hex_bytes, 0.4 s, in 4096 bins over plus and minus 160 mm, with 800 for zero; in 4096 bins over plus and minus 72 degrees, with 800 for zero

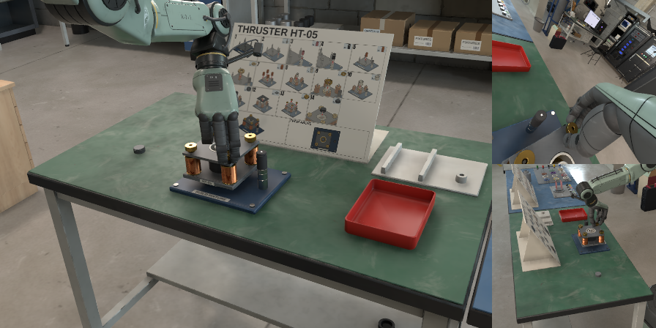R -60 456 907, 0 100 0, 5 0 -100, 19, tips 19 36 148, 31 74 150, 8 76 150, -13 52 67. Base. Camera 565, -2 47 88, 100 5 0

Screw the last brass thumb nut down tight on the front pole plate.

7FA80A7FE7FD7F6597BAF8047A08027F686E8087FE8478038007E684E800800800
